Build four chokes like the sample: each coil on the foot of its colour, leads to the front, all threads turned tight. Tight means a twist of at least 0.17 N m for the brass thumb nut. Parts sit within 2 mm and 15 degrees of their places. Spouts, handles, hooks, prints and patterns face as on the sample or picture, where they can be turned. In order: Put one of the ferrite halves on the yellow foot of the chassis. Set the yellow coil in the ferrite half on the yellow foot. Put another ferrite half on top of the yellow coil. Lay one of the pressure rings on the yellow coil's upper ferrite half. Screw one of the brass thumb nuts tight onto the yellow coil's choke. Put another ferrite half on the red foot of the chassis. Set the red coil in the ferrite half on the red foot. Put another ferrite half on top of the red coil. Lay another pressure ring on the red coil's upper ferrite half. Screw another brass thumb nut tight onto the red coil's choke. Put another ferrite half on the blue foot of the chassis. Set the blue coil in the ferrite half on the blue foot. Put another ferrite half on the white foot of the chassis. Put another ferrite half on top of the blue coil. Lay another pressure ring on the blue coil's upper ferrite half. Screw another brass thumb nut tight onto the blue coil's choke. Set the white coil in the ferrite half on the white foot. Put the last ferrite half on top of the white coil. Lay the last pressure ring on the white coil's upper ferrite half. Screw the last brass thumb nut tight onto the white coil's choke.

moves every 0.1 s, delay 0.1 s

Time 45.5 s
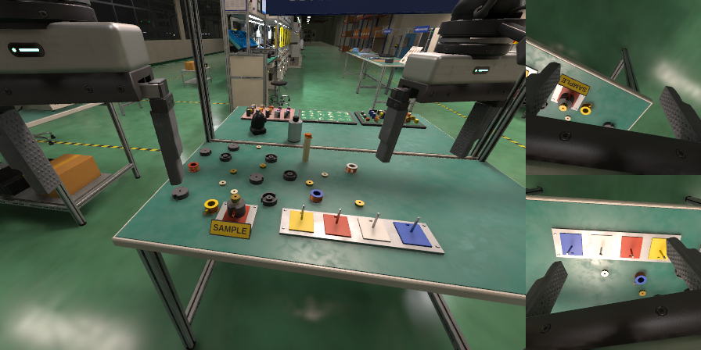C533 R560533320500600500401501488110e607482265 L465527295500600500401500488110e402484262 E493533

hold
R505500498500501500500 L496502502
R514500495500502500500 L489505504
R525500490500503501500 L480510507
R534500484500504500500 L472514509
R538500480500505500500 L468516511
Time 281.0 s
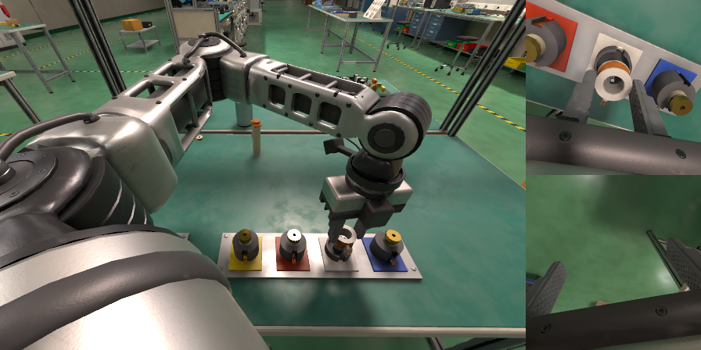C541 R611529185500600500451500587110e579507129 L539580305500600500599500515037e480522347 E549541

L500506500
L500506500
L500505500
L500505500
L500505500
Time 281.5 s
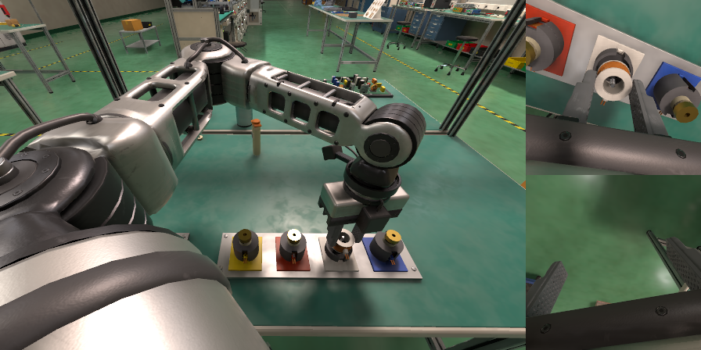C541 R611529185500600500451500587110e579507130 L539583305500600500599500515037e480523347 E549541

L500506500
L500506500
L500505500
L500505500
L500505500
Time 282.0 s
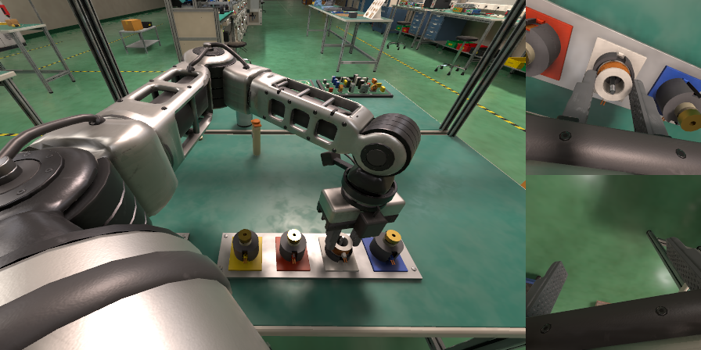C541 R611529185500600500451500587110e579507129 L539586305500600500599500515037e480525347 E549541

L500505500
L500505500
hold
L500500500
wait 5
L500500500500500500512
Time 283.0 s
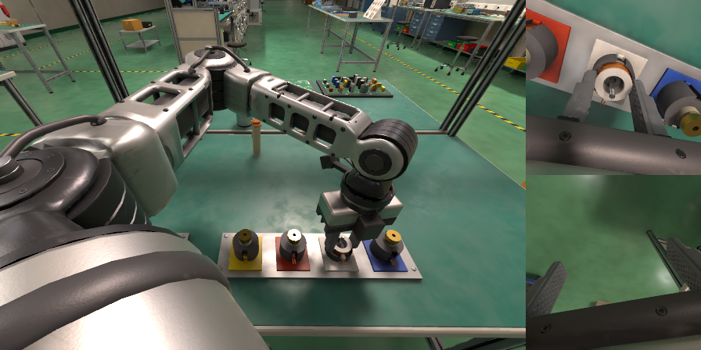C541 R611529185500600500451500587110e579507130 L539588305500600500599500515037e481526347 E549541

hold
hold
hold
hold
L500492500
L499481500
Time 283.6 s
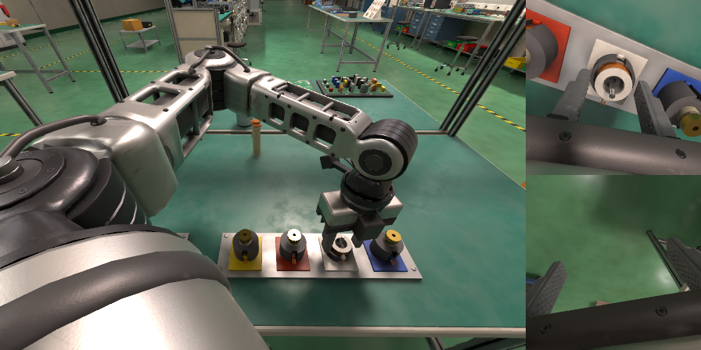C541 R611529185500600500451500587110e579507129 L539588305500600500599500515049e481526347 E549541

L495474503500498500500
L488472507500497501515
L473479516500494500500
L457489526500491500500
L448497531500488500500
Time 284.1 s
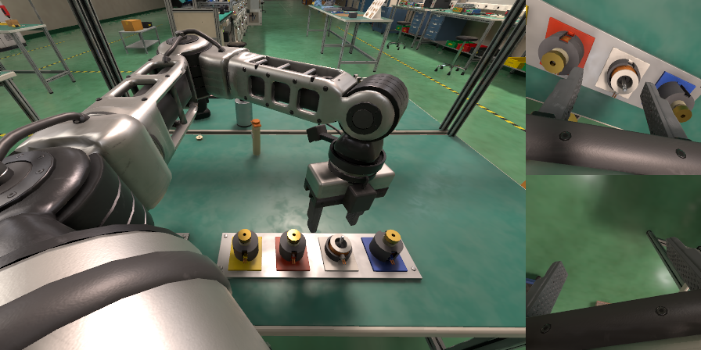C541 R611529186500600500451500587110e579507130 L531576310500600500598500522064e472521348 E549541

L446501531500487500500
L446502531500486501500
L446502532500484501500
L446503532500483501500
L446503532500483501500
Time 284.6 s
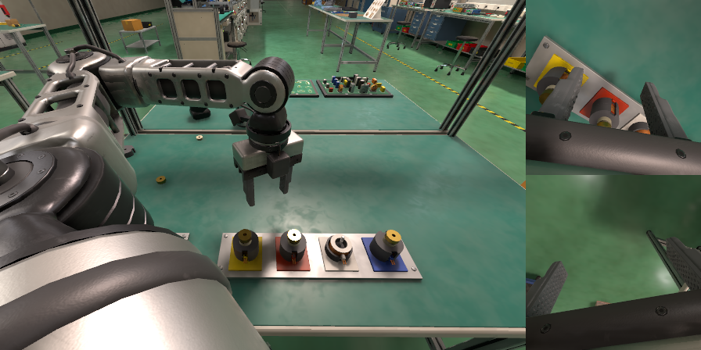C541 R611529185500600500451500587110e579507129 L502576328500600500588500547064e434525340 E549541

L446503532500482500500
Re500500500 L446502532501481500500e457510458
L446502532501480501500e466511461
L446503532500480501500e473509464
L446503532500480501500e481505470
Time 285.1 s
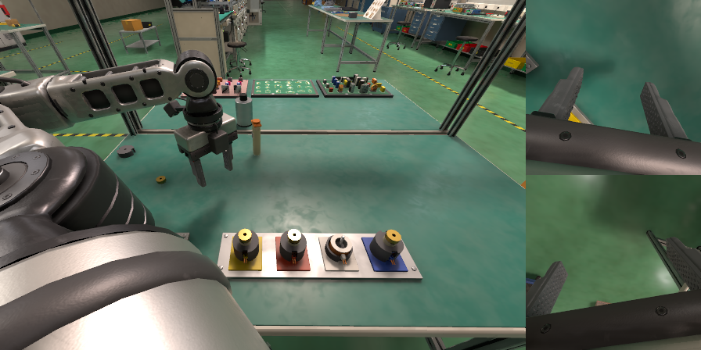C541 R611529185500600500451500587110e579507130 L473577345500600500567500575064e408530319 E549541

L446502532500481500500e485504474
L446502533500481500500e490503481
L447502532501481501500e494502487
L447502532501481501500e497500493
L447502533501482500500e499498498
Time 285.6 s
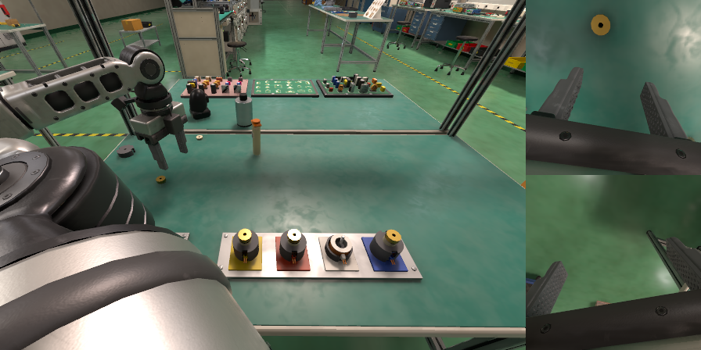C541 R611529185500600500451500587110e579507130 L444579362500600500536500593064e400533306 E549541

L446503533500483500500e501500502
L447503533500483501500
L447502533501484501500
L447502533501486501500
L450504532501488501500
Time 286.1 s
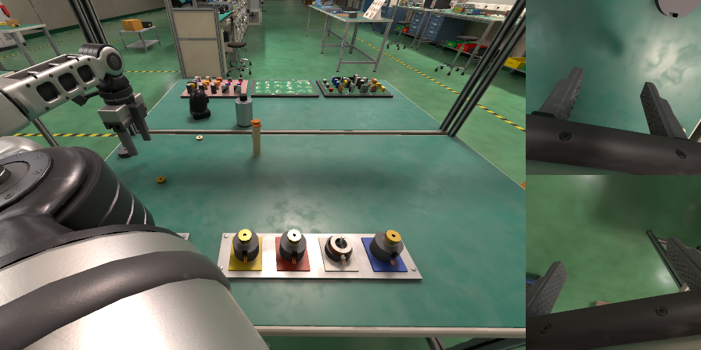C541 R611529185500600500451500587110e579507129 L414580379501600499505500600064e401532308 E549541

L453507531501489501500
L463510525501492501500
L477514517500495501500
L489511510
L497505505501499501500
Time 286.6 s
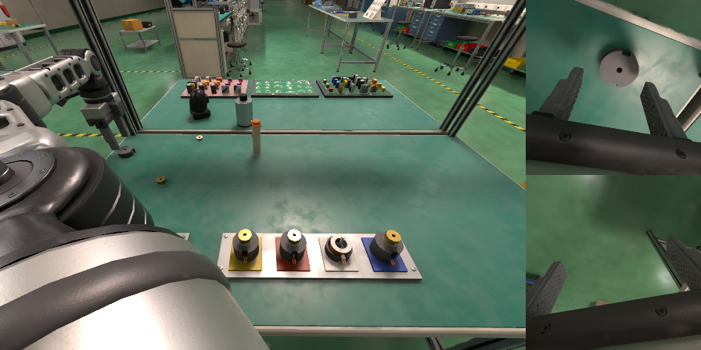C541 R611529185500600500451500587110e579507129 L394585391500600499490501599064e409529320 E549541

hold
hold
hold
hold
L500510501
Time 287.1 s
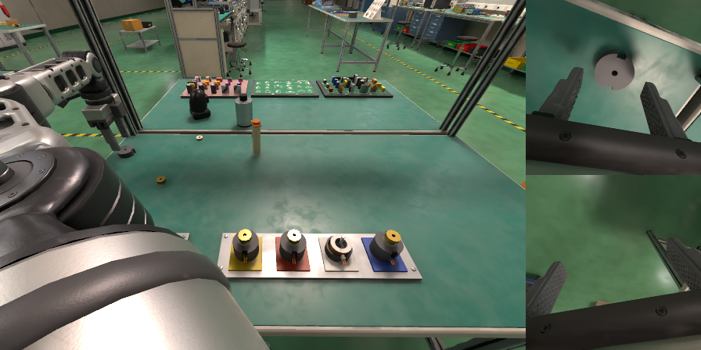C541 R611529185500600500451500587110e579507129 L394586392500600500489500599064e410529321 E549541

L500520502
L501521502
L501515500
L500508499500500499500
L500503500500500499480
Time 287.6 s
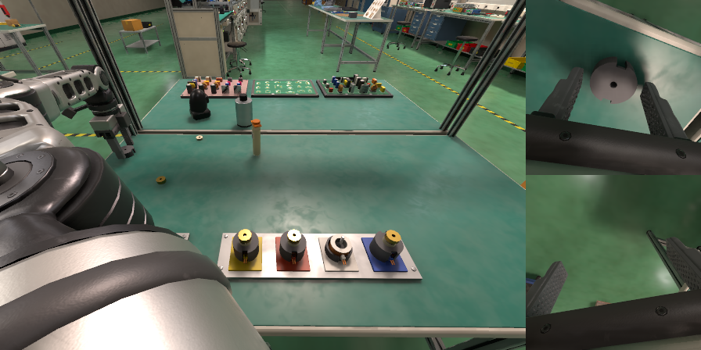C541 R611529185500600500451500587110e579507129 L394594392500600500489500599064e411530323 E549541

L500501501
hold
hold
L500499500
L501491499
L505483497500502500500
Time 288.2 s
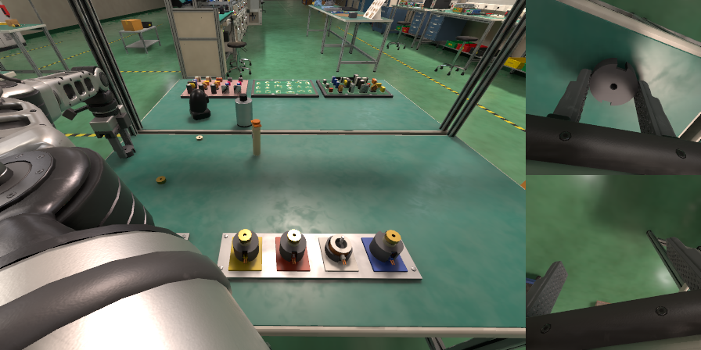C541 R611529185500600500451500587110e579507129 L394594393500600500490500599048e411530323 E549541

L519480489500505500500e485502480
L533480480500507500500e480505473
L543484473500509500500e481506472
L551490470500512500500
L555494468499514500500
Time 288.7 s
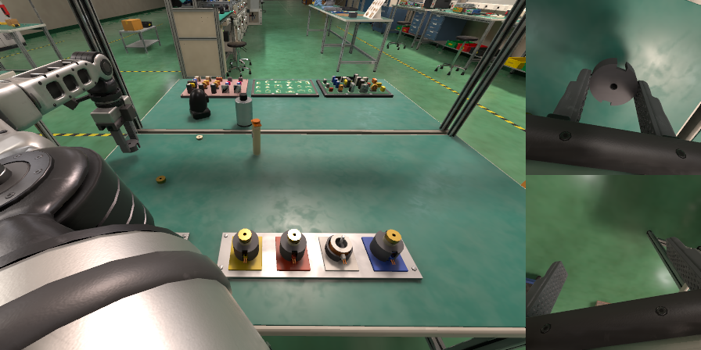C541 R611529185500600500451500587110e579507130 L407585385500600501499499600048e404531313 E549541

L555494467499516499500
L555494467499517499500
L555495466499518499500e498504495
L556495467499519499500
L556495467499519499500
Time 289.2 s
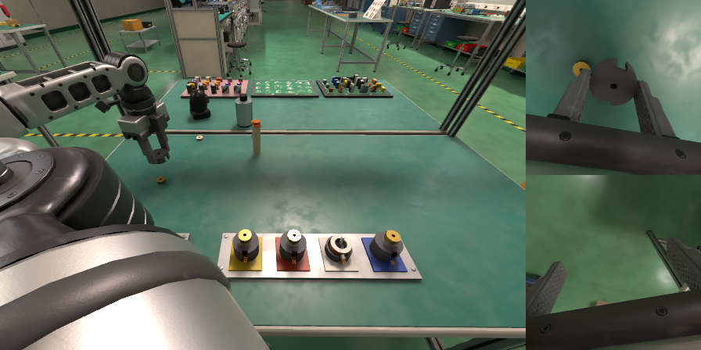C541 R611529185500600500451500587110e579507129 L436582368499600501529500596048e400532305 E549541

L556495467499520500500
L556495467499521500500e509498519
L556494467499521499500e515500525
L556494467499521499500e519498530
L556494467499520499500e524493535
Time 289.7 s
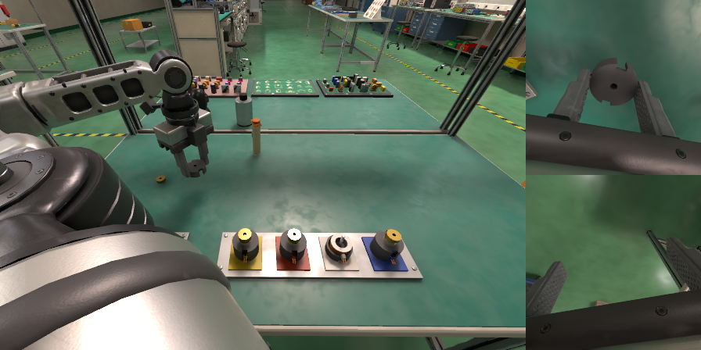C541 R610529185500600500451500587110e579507130 L465578350499600501561500579048e404531313 E549541

L555495467499520500500e531492539
L555495467499520500500
L555494467500520499500
L555494467500519499500
L555494468499517500500
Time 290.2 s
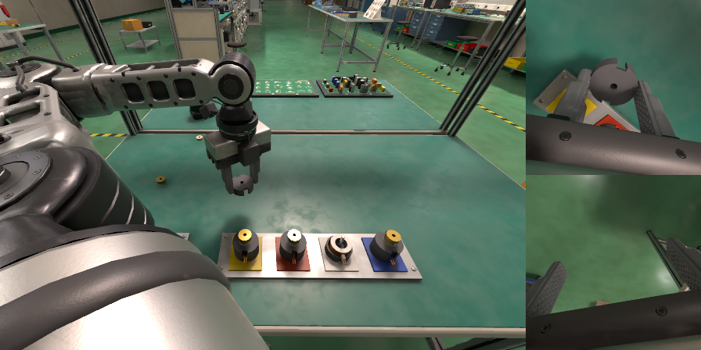C541 R611529185500600500451500587110e579507129 L494576332500600501586500551048e423527333 E549541

L555494468499516500500e568488530
L555495467500516499500e570487522
L555495468500514499500e571488514
L554497468499512500500e572491506
L546504473499510500500e560496500
